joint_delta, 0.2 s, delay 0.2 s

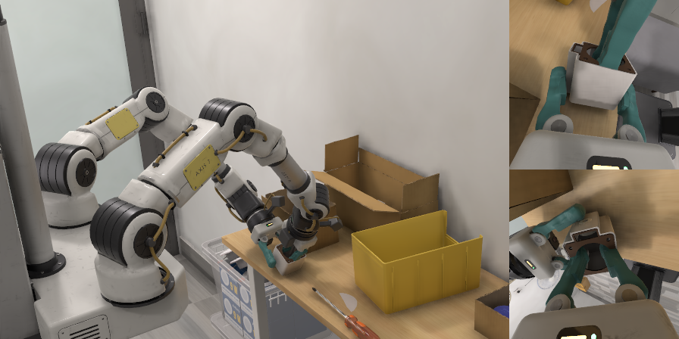R joints -15 57 -2 88 54 42 147, 497 36 55, -3 53 -85, 7 -84 -53, 16. L joints 32 75 32 88 38 43 42, 498 64 33, 8 -85 -53, -100 -9 -1, 65. Torso joints 637. Camera -306 -1355 939, 43 82 -39, 86 -49 -8

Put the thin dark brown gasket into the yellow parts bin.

R508454485527482524505503 L499500499499499500502490
